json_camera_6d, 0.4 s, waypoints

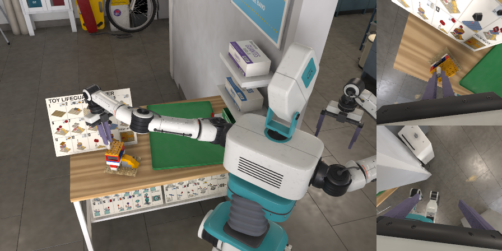R 617 58 1432, -2 77 64, 84 36 -41, 128. L -382 72 1601, 14 84 53, 62 -49 61, 14. Base. Camera 1246, 2 -77 -64
{"right": {"position": [0.617, 0.058, 1.432], "rotation": [0.543, -0.526, 0.655, 0.839, 0.359, -0.408], "gripper": 0.128}, "left": {"position": [-0.382, 0.072, 1.601], "rotation": [-0.771, -0.244, 0.588, 0.621, -0.491, 0.611], "gripper": 0.014}, "base": [0.000, 0.000, 0.000]}

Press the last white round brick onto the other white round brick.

{"right": {"position": [0.617, 0.058, 1.432], "rotation": [0.543, -0.526, 0.655, 0.840, 0.359, -0.408], "gripper": 0.128}, "left": {"position": [-0.383, 0.074, 1.603], "rotation": [-0.768, -0.246, 0.591, 0.625, -0.488, 0.609], "gripper": 0.000}, "base": [0.000, 0.000, 0.000]}
